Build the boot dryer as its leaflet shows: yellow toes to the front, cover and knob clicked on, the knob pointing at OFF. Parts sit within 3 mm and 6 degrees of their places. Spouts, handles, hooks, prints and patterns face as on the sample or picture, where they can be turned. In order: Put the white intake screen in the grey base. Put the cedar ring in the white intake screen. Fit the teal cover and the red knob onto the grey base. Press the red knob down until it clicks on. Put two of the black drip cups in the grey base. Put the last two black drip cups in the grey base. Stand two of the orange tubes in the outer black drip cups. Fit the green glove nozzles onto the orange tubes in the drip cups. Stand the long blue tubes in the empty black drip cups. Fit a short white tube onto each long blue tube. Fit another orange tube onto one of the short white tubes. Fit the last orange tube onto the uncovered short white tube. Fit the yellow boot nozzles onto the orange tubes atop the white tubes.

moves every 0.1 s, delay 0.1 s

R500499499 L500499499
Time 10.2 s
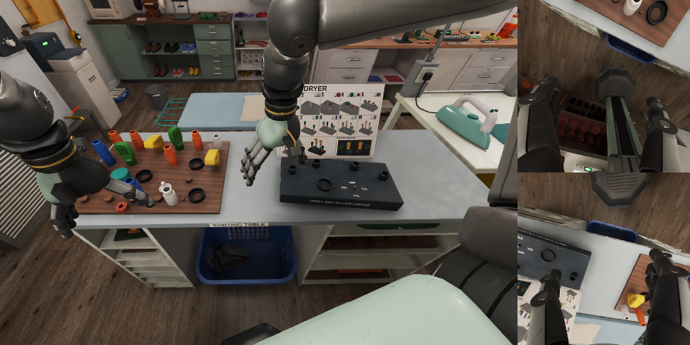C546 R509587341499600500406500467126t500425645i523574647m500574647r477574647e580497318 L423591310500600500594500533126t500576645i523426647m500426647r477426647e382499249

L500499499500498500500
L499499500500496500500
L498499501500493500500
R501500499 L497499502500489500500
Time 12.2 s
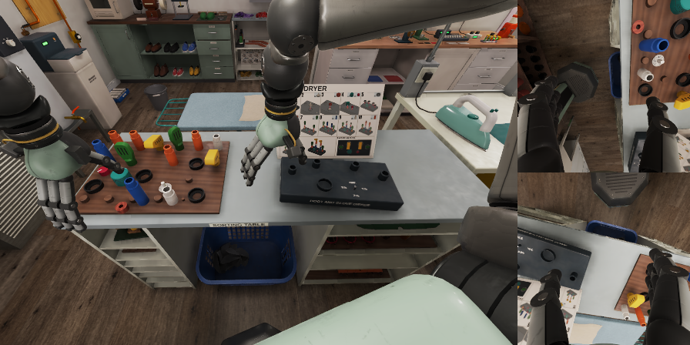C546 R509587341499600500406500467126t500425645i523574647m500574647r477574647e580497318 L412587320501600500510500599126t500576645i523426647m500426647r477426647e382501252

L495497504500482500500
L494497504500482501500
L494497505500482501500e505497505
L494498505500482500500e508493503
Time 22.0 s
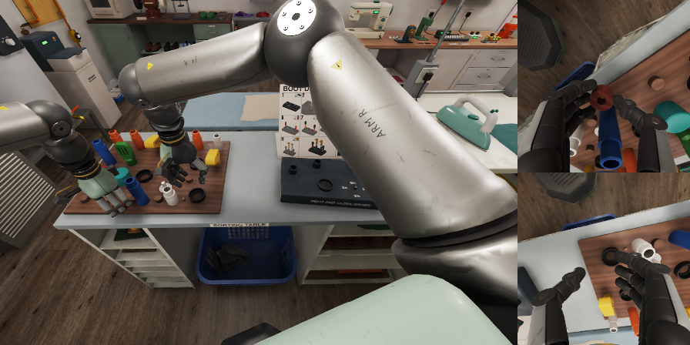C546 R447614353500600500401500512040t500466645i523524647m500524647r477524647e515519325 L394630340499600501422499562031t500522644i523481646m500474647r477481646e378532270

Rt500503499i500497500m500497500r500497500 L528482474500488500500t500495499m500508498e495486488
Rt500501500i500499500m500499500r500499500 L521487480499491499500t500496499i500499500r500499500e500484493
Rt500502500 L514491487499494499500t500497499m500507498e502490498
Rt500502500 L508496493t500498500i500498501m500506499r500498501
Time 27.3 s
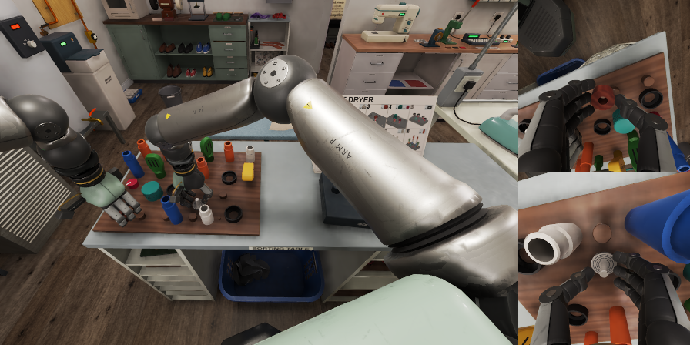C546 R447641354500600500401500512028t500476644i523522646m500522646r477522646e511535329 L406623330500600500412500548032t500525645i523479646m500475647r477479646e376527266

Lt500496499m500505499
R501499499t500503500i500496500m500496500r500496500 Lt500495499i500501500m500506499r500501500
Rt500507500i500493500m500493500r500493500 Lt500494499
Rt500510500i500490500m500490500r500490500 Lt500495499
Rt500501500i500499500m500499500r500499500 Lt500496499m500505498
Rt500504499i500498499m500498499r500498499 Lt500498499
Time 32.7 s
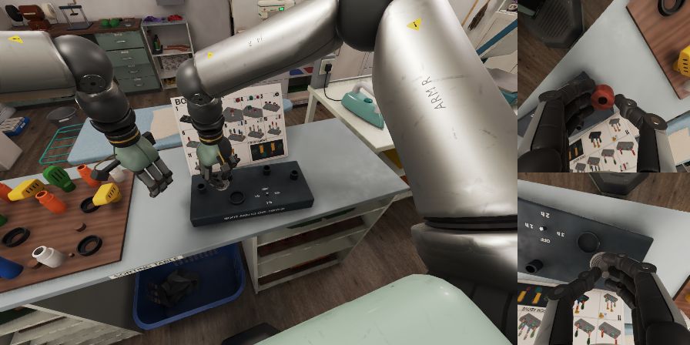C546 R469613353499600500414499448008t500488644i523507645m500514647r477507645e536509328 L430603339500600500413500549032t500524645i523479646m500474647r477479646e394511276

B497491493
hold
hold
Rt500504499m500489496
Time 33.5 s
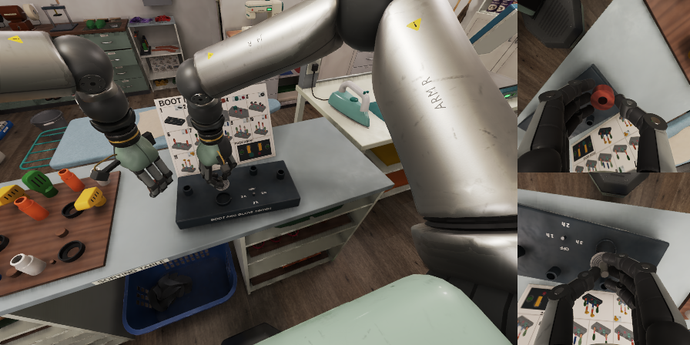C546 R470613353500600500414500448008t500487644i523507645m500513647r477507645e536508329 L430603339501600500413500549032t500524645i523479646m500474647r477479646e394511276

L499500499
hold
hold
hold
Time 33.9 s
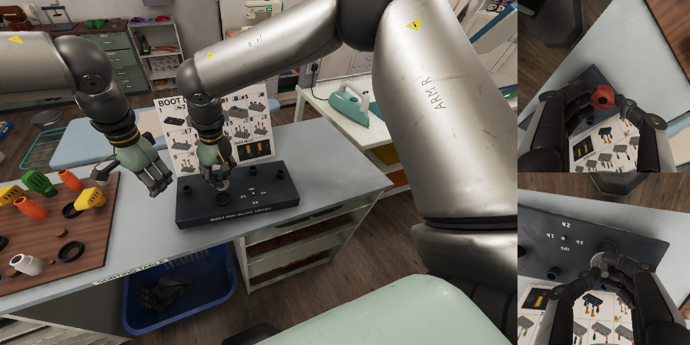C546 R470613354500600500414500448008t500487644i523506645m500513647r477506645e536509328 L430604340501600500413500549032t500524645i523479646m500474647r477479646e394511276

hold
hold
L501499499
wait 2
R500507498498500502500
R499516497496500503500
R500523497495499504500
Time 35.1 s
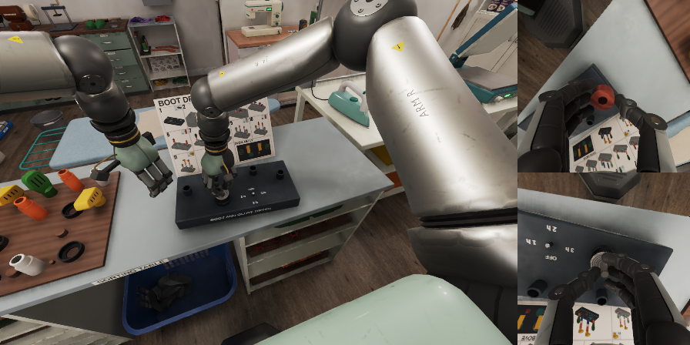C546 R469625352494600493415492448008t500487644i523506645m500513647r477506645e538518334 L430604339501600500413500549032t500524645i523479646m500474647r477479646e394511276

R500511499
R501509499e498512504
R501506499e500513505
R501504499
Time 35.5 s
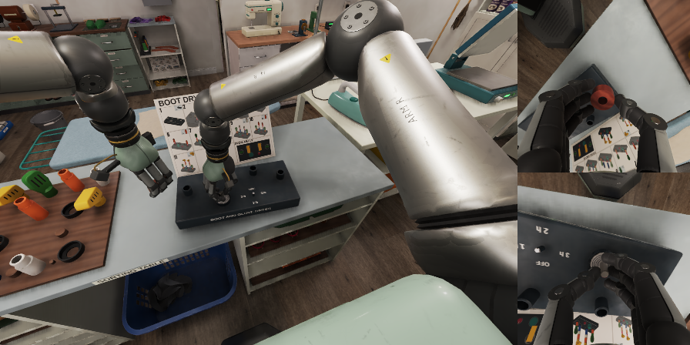C546 R469630353494600493415491448008t500487644i523506645m500513647r477506645e538523336 L430603340501600500413500549032t500524645i523479646m500474647r477479646e394511276

hold
hold
hold
hold
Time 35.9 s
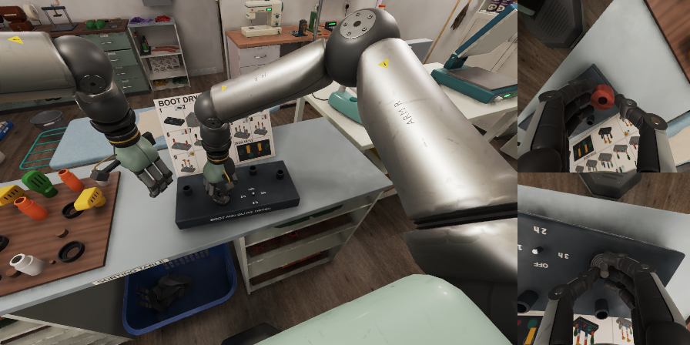C546 R469631353494600493415491448008t500487644i523506645m500513647r477506645e538523336 L430604340501600500413500549032t500524645i523479646m500474647r477479646e394511276

R501500499t500503499m500495498
Rt500499500m500499500
Ri500501500m500501500r500501500
Rt500499500
R501499499t500499500i500502500m500501500r500502500
Rt500499500i500502500m500501500r500502500
Rt500495500i500506501m500505500r500506501
Rt500491500i500512501m500508499r500512501
Rt500488500i500515501m500510499r500515501
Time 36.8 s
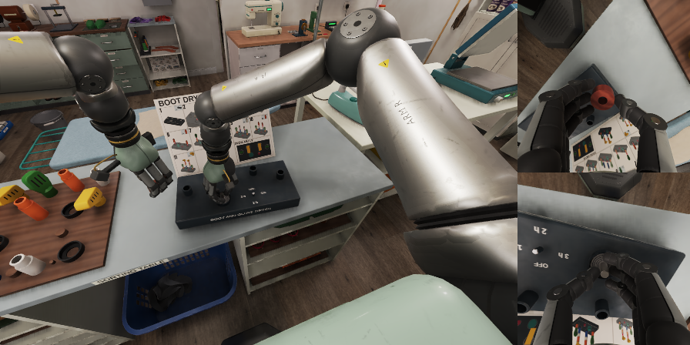C546 R469631353494600493415491448016t500484645i523510645m500517647r477510645e538523336 L430604339501600500413500549032t500524645i523479646m500474647r477479646e394511276

Rt500487500i500516501m500511500r500516501
Rt500487500i500514501m500511500r500514501
Rt500487500i500513500m500512500r500513500
Rt500487500i500513500m500512500r500513500
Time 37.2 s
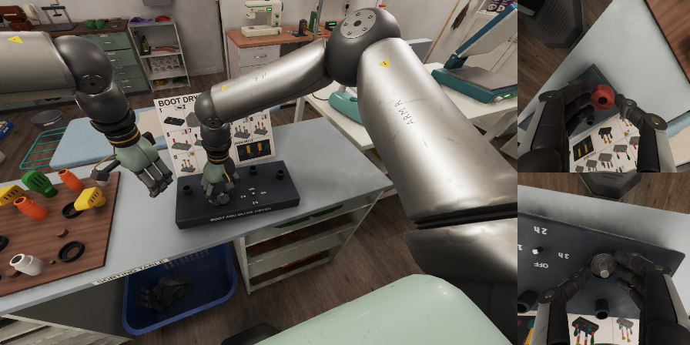C546 R469631353494600493415491448042t500470645i523528647m500529647r477528647e538523336 L430604339501600500413500549032t500524645i523479646m500474647r477479646e394511276

Rt500487500i500513500m500512500r500513500
Rt500487500i500512500m500512500r500512500
Rt500491500i500509500r500509500
hold
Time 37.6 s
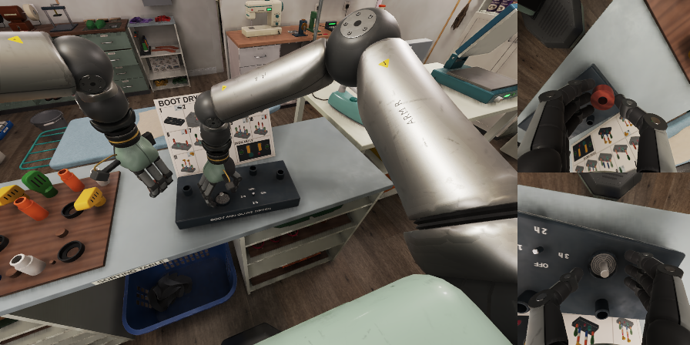C546 R469631353494600493415491448070t500456645i523542647m500543647r477542647e538523336 L430604339501600500413500549032t500524645i523479646m500474647r477479646e394511276

Rr500503500
hold
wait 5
R501497499
R501494499
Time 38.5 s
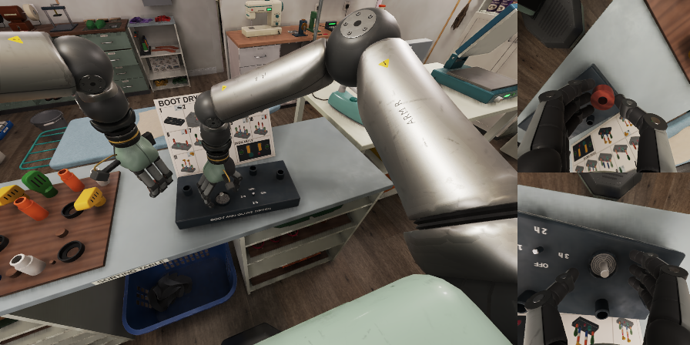C546 R469630353494600493415491448076t500452645i523546646m500546646r477546647e538523336 L430604339501600500413500549032t500524645i523479646m500474647r477479646e394511276

R506489498500498500500 L504499500
R515485498501495499500 L509501501
R526483497502491499500 L517502504
R538483496502487499500 L526504507
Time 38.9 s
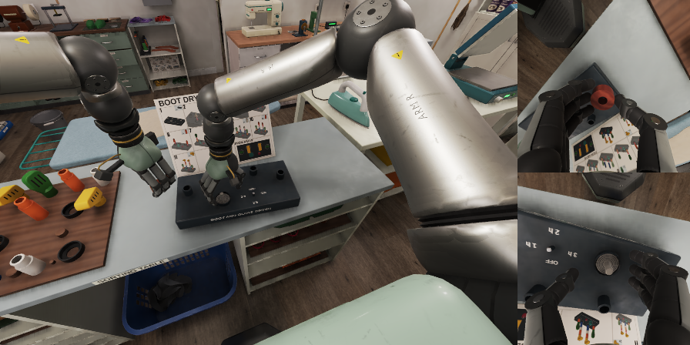C546 R475625352496600494419493442076t500452645i523546646m500546646r477546647e544518335 L434604341501600500413500549032t500524645i523479646m500474647r477479646e397512278

R546484495502484499500e537487497 L535506510
R551485495502483498500e542492497 L542507512
R551486495503483498500e544498497 L545507514
R546488495503484499500e541498495 L545508514500499500500
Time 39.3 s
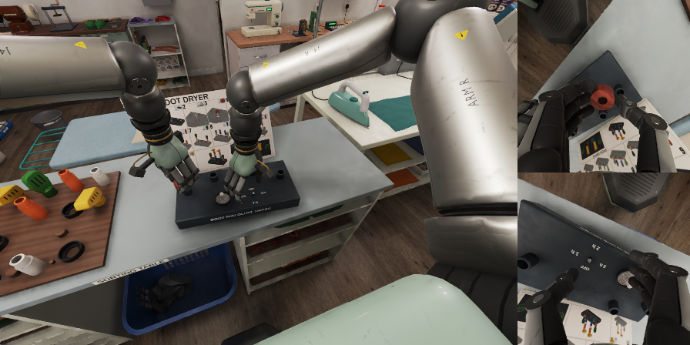C546 R496618351498600498436497423076t500452645i523546646m500546646r477546647e562514333 L450607346500600500413500549032t500524645i523479646m500474647r477479646e408514287

R536490495502487499500e531496493 L542508512
R524493496501491499500e520499495 L535507510
R513496497501495499500e512504499 L526504508
R505498498 L518503505
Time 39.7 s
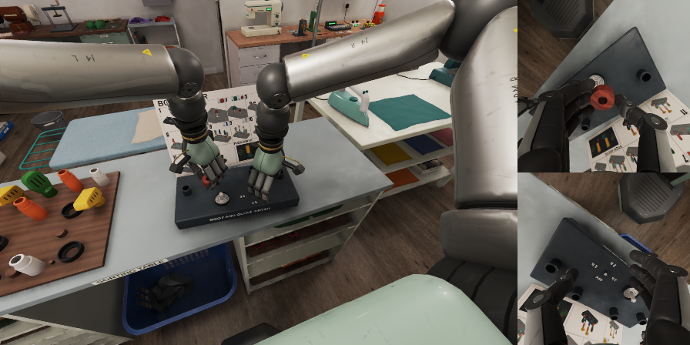C546 R507615350499600500448500415076t500452645i523546646m500546646r477546647e574513331 L466610351500600500412500548032t500524645i523479646m500474647r477479646e421517293

R500499499 L510502502
L503500500
L500499498
hold
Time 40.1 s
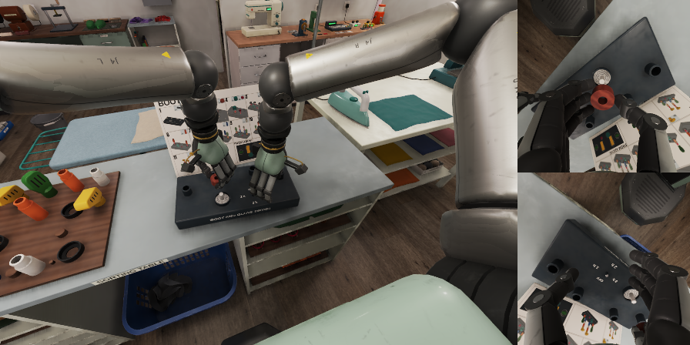C546 R508616350500600500448500415076t500452645i523546646m500546646r477546647e574513331 L469611352500600500412500548032t500524645i523479646m500474647r477479646e424518294

hold
hold
L499499499
L498499499
hold
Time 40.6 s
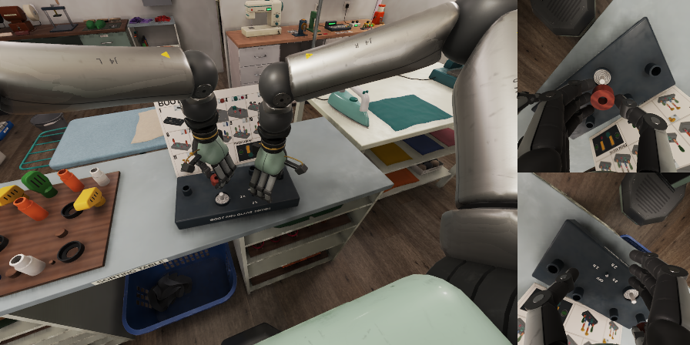C546 R508616350500600500448500415076t500452645i523546646m500546646r477546647e574513331 L469611352500600500412500548032t500524645i523479646m500474647r477479646e424518294

hold
L499499498
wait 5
L501508498501500500500
L502518499
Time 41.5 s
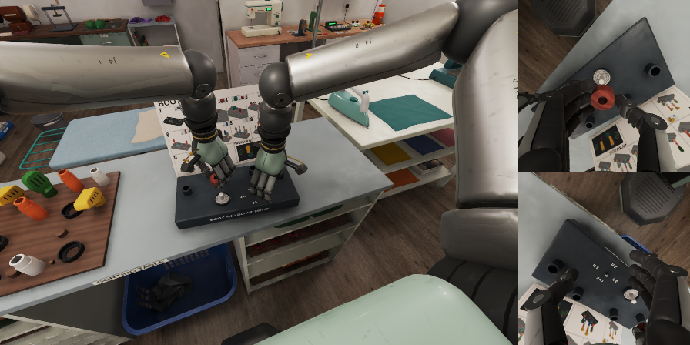C546 R508616350500600500448500415076t500452645i523546646m500546646r477546647e574513331 L469611352500600500412500548032t500524645i523479646m500474647r477479646e424519295

L501525499
L501526499501501499500
L501523498
L500519498
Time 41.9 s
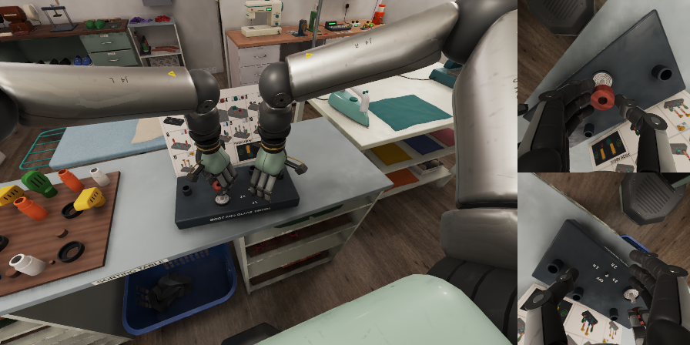C546 R508616350500600500448500415076t500452645i523546646m500546646r477546647e574513331 L469622352501600501413500549032t500524645i523479646m500474647r477479646e423525297

L499516498500500500500
L499513499
L500512499
L500511499
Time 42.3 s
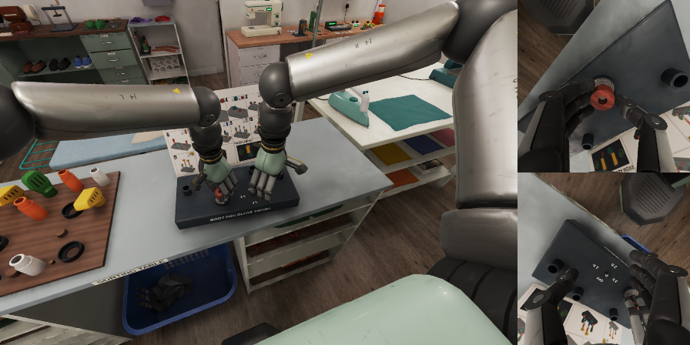C546 R508616350500600500448500415076t500452645i523546646m500546646r477546647e574513331 L470629352501600501413500549032t500524645i523479646m500474647r477479646e423530298

L499509499
L499507498
L499504498
hold
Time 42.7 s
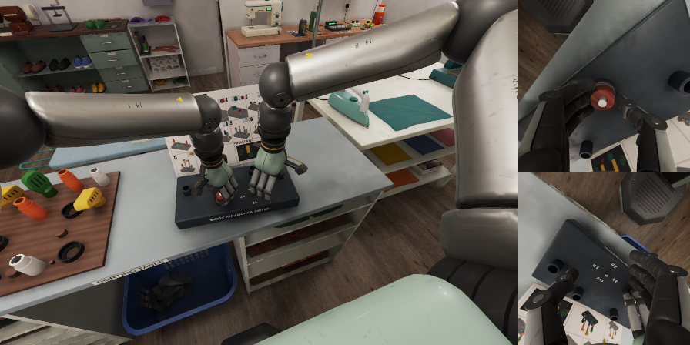C546 R508616350500600500448500415076t500452645i523546646m500546646r477546647e574513331 L470633352501600501413500549032t500524645i523479646m500475647r477479646e423532299

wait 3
Lt500499500m500502500
Lt500499500m500501500
Lt500501500i500499500m500499500r500499500
hold
Lt500502500i500498500m500498500r500498500
Li500498500m500498500r500497500
Lt500505500i500495500m500493500r500493500
Lt500508499i500492500m500489500r500488500
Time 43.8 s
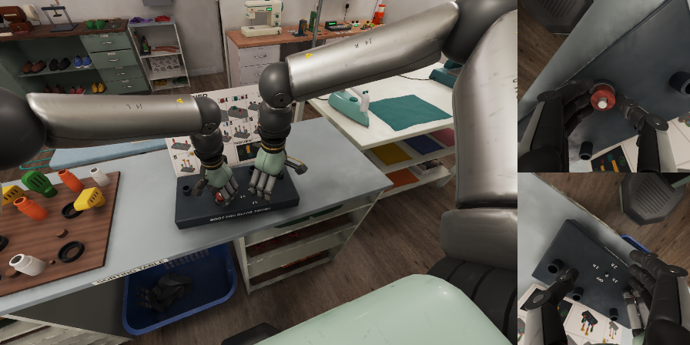C546 R508616350500600500448500415076t500452645i523546646m500546646r477546647e574513331 L469633352501600501413500549035t500527646i523476646m500474646r477476646e423532299

Lt500509499i500490500m500484500r500487500
Lm500483500r500493500
Lm500489500
Lm500501500
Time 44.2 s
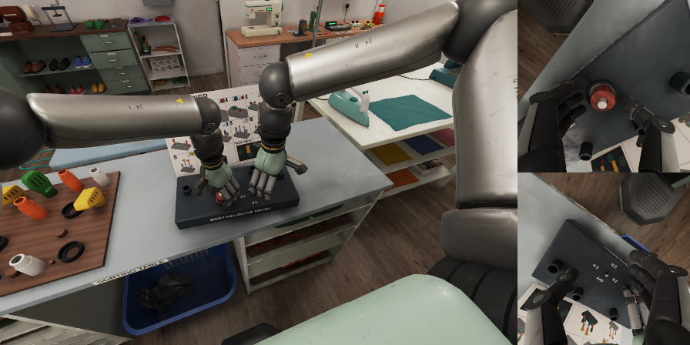C546 R508616350500600500448500415076t500452645i523546646m500546646r477546647e574513331 L469633352501600501413500549059t500535645i523467646m500459646r477465646e423532299

Li500499500m500506500
Lm500507500
hold
hold
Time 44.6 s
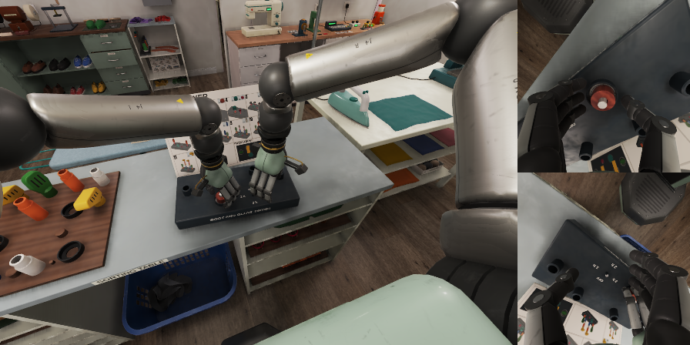C546 R508615350500600500448500415076t500452645i523546646m500546646r477546647e574513331 L469633352501600501413500549054t500536645i523466646m500464646r477465646e423532299

L500497499e504497500
L500494499
L500487498
L499479498501499500500
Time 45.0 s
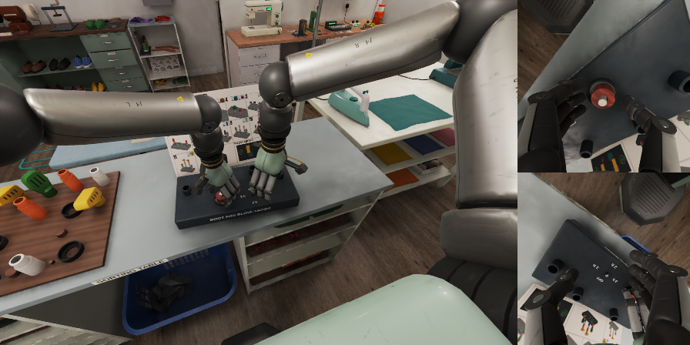C546 R508615350500600500448500415076t500452645i523546646m500546646r477546647e574513331 L470631352501600501413500549053t500536645i523466646m500465646r477465646e424530298

R497498499 L496472499502497499500
R492497499 L493469499502496499500
R483495500 L486470501503496498500
R475493502 L477476504504496498500
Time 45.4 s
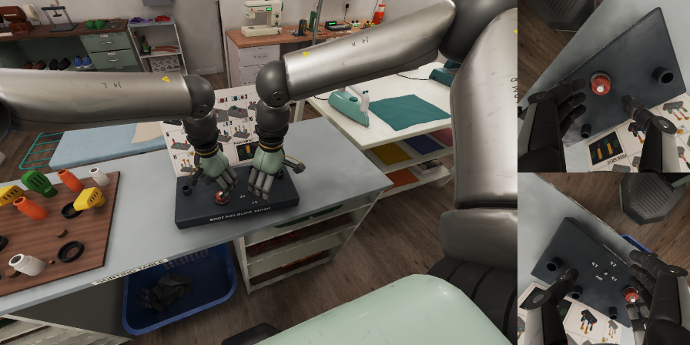C546 R504614350499600500448500415076t500452645i523546646m500546646r477546647e570513331 L467618353502600505410500544053t500536645i523466646m500465646r477465646e418523295

R468490503 L467485506504496498500
R461488504500499499500 L460493508503496498500
R460489504 L458498509503496499500e478499490
R464490504 L462500508503496499500
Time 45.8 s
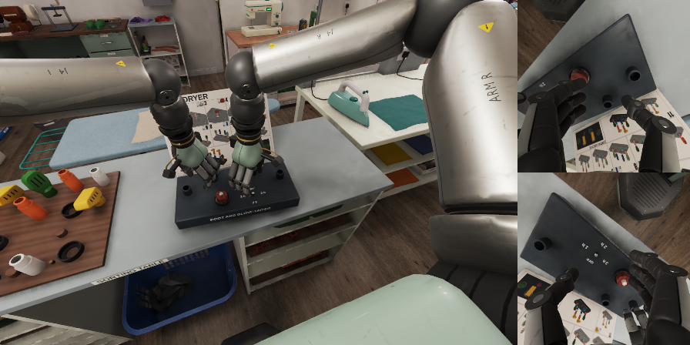C546 R489610352501600500449500414076t500452645i523546646m500546646r477546647e557511332 L451615357504599510408500539053t500536645i523466646m500465646r477465646e408521290

R473492502 L471499506503497499500
R482494501 L480500504502498500500
R490496500 L489499502
hold
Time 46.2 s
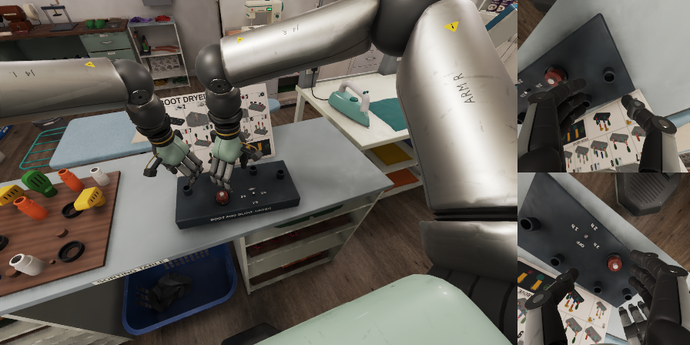C546 R480608353501600500449500414076t500452645i523546646m500546646r477546647e548511332 L442615359505599513407500536053t500536645i523466646m500465646r477465646e403521287

L500499499
hold
hold
R500499499
hold
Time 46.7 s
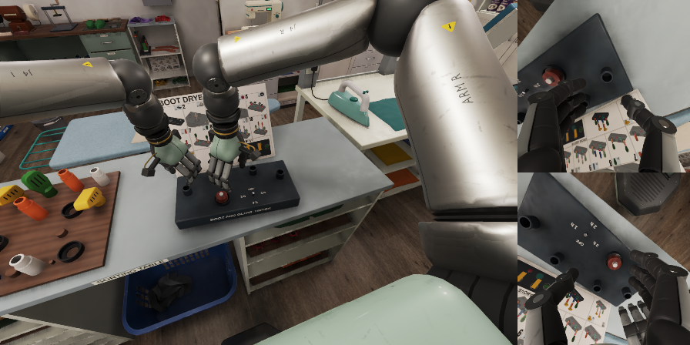C546 R480608353500600500449500414076t500452645i523546646m500546646r477546647e548511332 L441615359505599513407500536053t500536645i523466646m500465646r477465646e403521287

L502499499
hold
hold
hold
B501502501
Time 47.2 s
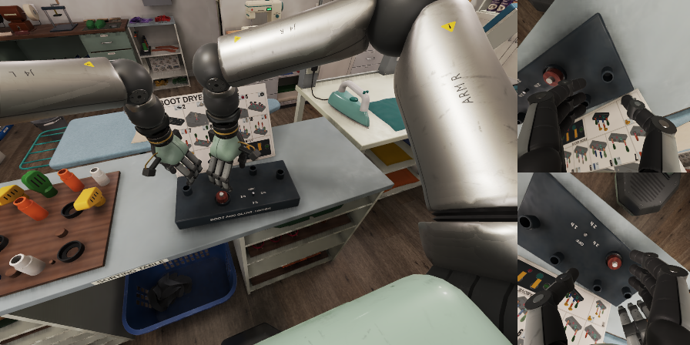C546 R480608353500600500449500414076t500452645i523546646m500546646r477546647e548511332 L442615359505599513407500536053t500536645i523466646m500465646r477465646e403521287

B502507503
B505515506
B508524510
B511533514
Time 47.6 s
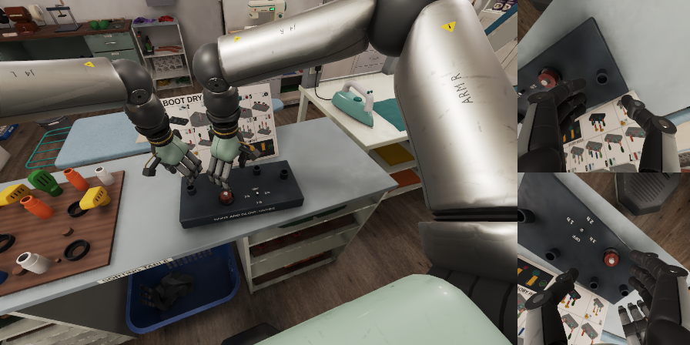C546 R479608353500600500449500414076t500452645i523546646m500546646r477546647e546511332 L441614359504599513407499536053t500536645i523466646m500465646r477465646e401521287

B513540517
B515546520
L500499498 B516552523
B517556525
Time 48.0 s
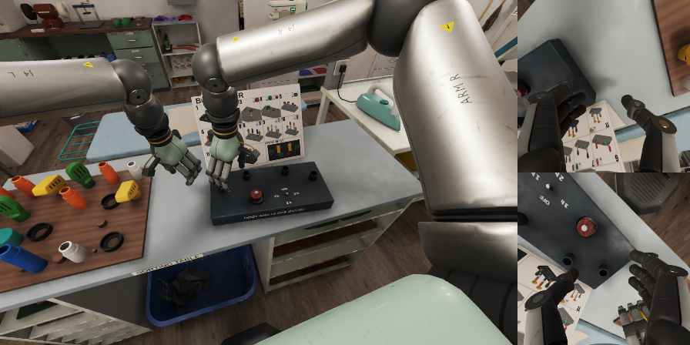C546 R480608353500600500449500414076t500452645i523546646m500546646r477546647e548511332 L442615359505599513407500536053t500536645i523466646m500465646r477465646e402521287

B519561527
B520564528
B520567529
B520568529
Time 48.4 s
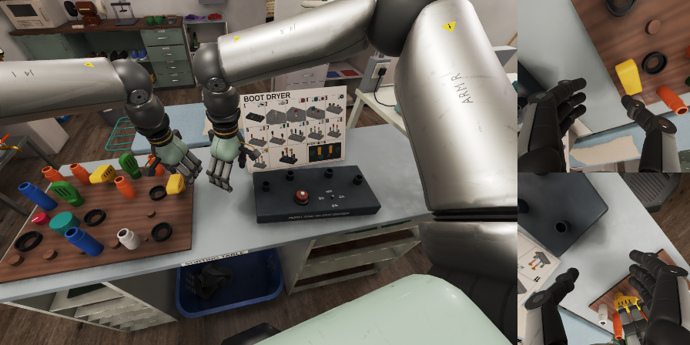C546 R480608353500600500449500414076t500452645i523546646m500546646r477546647e548511331 L442615359504599513407500536053t500536645i523466646m500465646r477465646e402521287

B521568529
B520566529
B519564528
B519560526
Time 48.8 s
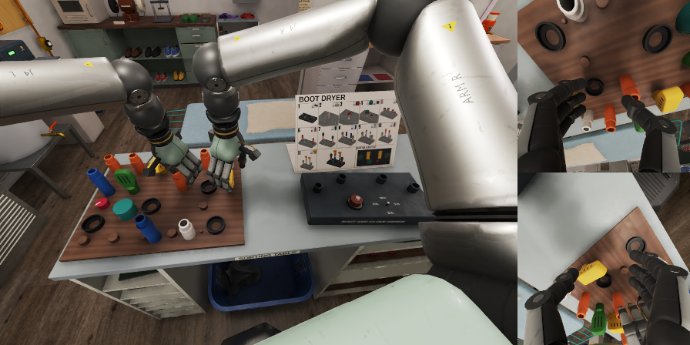C546 R480608353501600500449500414076t500452645i523546646m500546646r477546647e549511332 L442615359505599513407500536053t500536645i523466646m500465646r477465646e404521287

B518557525
B516552523
B515547521
B513540518
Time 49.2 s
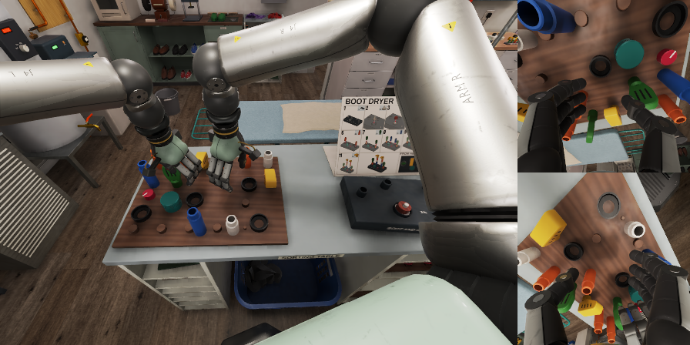C546 R480608353501600500449500414076t500452645i523546646m500546646r477546647e549511332 L442615359505599513407500536053t500536645i523466646m500465646r477465646e403521287

B510533514
B508525511
B506516507
B503508504
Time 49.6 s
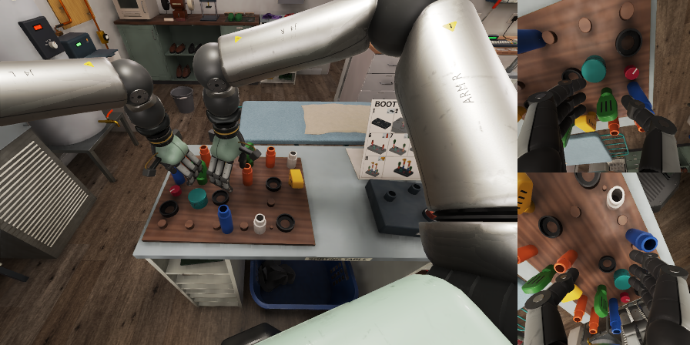C546 R481608353501600500449500414076t500452645i523546646m500546646r477546647e550511332 L443615359505599513407500536053t500536645i523466646m500465646r477465646e404521287

hold
hold
hold
hold
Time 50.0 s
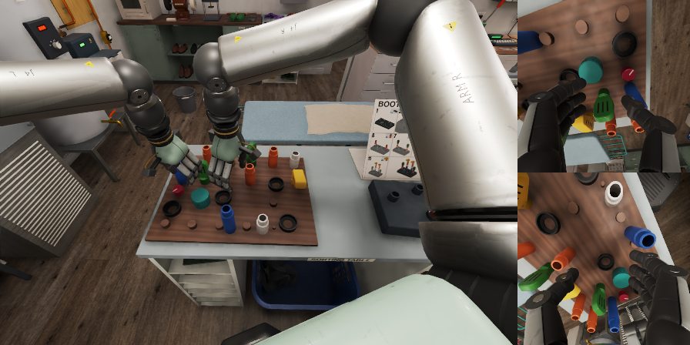C546 R480608353500600500449500414076t500452645i523546646m500546646r477546647e548511332 L442615359504599513407500536053t500536645i523466646m500465646r477465646e402521287

hold
L495502502t500498500i500501500m500502500r500502500
L491504505m500501500r500501500
L484507509t500494499i500503500m500502500r500502500
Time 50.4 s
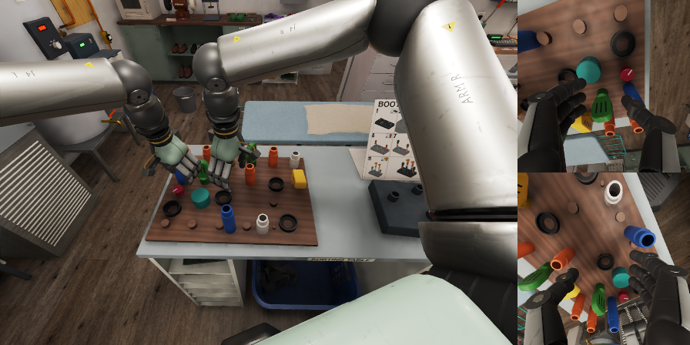C546 R480608353500600500449500414076t500452645i523546646m500546646r477546647e548511332 L440616361505599513407500536051t500535645i523466646m500466646r477466646e403522287

L478510512t500499500i500501500m500500501r500500501
L475512514t500496500i500502500m500502500r500502500
L476511514t500501500i500499500m500501500r500501500
L482508511i500499500
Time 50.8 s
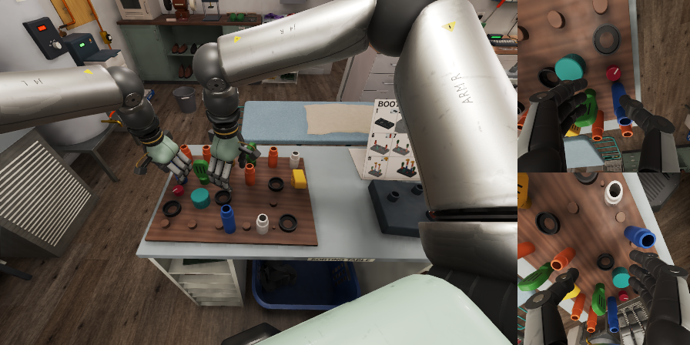C546 R480608353500600500449500414076t500452645i523546646m500546646r477546647e548511332 L430621367505599513407500536047t500532645i523468646m500467646r477467646e403526289

L488505506t500502500i500499500
L494502502
hold
hold
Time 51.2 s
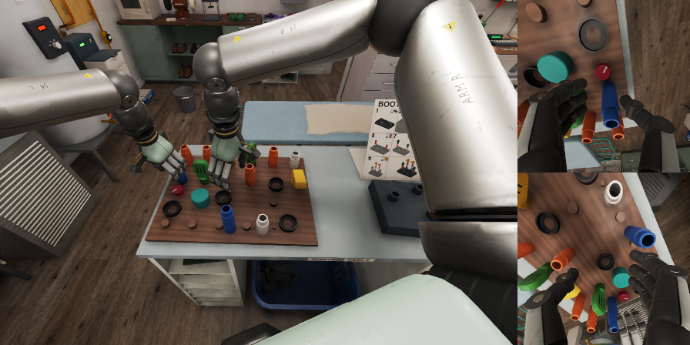C546 R480608353500600500449500414076t500452645i523546646m500546646r477546647e548511332 L427622369505599513407500536049t500534645i523467646m500467646r477467646e403528290

hold
L500505498499496498500
L500512498499492496500
L499518498499489495500
L499521498499488494500
